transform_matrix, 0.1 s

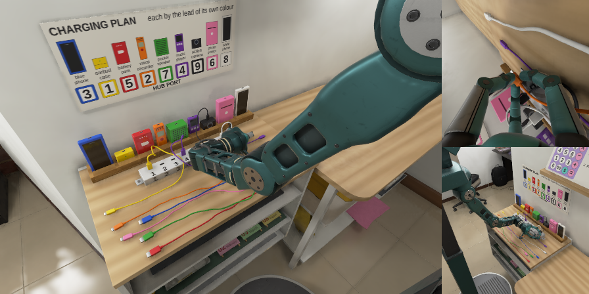R 521 -163 38, 49 -74 -47, 53 67 -52, 13, tips 0 -9 153, 15 9 152, -15 9 152. Base. Camera 10 283 592, 61 -42 -67, -55 -83 1
matrix: -0.695 0.530 0.485 0.521 -0.003 0.673 -0.740 -0.163 -0.719 -0.516 -0.467 0.038; gripper: 0.013; thumb: 0.000 -0.009 0.153; index: 0.015 0.009 0.152; middle: -0.015 0.009 0.152
base: 0.000 0.000 0.000

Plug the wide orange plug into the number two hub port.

matrix: -0.696 0.529 0.486 0.522 -0.003 0.674 -0.739 -0.163 -0.718 -0.516 -0.467 0.037; gripper: 0.000; thumb: 0.000 -0.004 0.150; index: 0.008 0.004 0.149; middle: -0.009 0.005 0.149
